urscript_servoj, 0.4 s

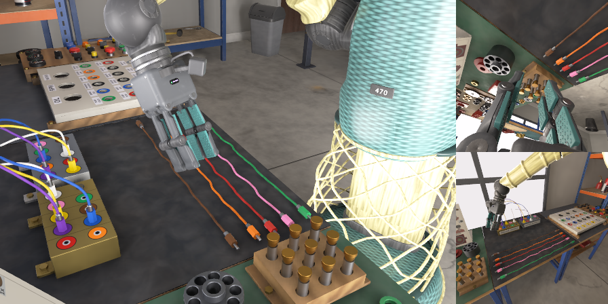R joints 140 21 25 94 -2 -50 95, 789 -85 193, -2 50 -87, -100 -5 -1, 35. Torso joints 472. Base. Camera 1183 324 531, -66 -56 -51, -65 76 0
servoj([2.4444, 0.3649, 0.4421, 1.6441, -0.0361, -0.8680, 1.6658])
rq_move(175)
set_torso([0.472])
set_base([0.000, 0.000, 0.0000])

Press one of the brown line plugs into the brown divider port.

servoj([2.3955, 0.5162, 0.5010, 1.8353, 0.0683, -0.5475, 1.6925])
set_base([0.000, 0.000, 0.0001])
